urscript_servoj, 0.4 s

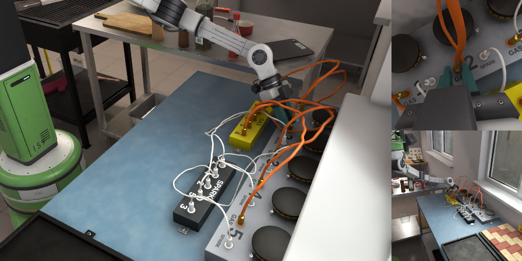R joints -54 55 80 46 -80 -40 37, 987 202 67, 58 -18 -79, -29 -96 0, 23. Torso joints 591. Base. Camera 1153 -726 721, -37 70 -61, 88 48 1
servoj([-0.9498, 0.9668, 1.3922, 0.7970, -1.4032, -0.6990, 0.6433])
rq_move(192)
set_torso([0.591])
set_base([0.000, 0.000, 0.0000])

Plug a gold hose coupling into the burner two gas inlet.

servoj([-1.0256, 0.9977, 1.4544, 0.9189, -1.3748, -0.7208, 0.5493])
set_base([0.000, 0.000, 0.0003])
